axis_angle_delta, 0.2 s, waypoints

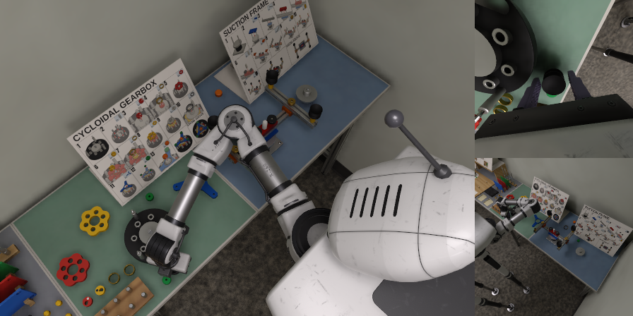R 508 249 34, -1 0 -100, -86 -51 1, 54. Base. Camera 215 293 1227, 31 -33 -89, -70 -71 1

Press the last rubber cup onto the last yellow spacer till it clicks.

position: 0.0 0.0 -0.1; rotation: 0.82 -0.55 0.15 0.2
